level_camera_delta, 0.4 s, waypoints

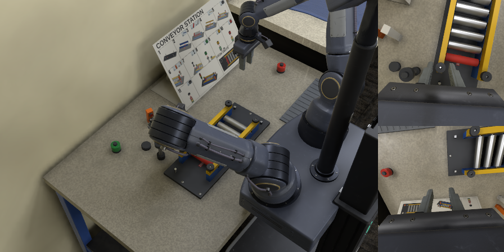R 169 1240 1314, 0 100 0, -63 0 -77, 34. L -67 1331 1019, 23 90 36, 84 0 -54, 34. Base. Camera 1447, -3 77 64, 100 3 0

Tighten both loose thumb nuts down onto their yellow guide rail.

R461551447500469501503 L499489499480440480500 B500500500
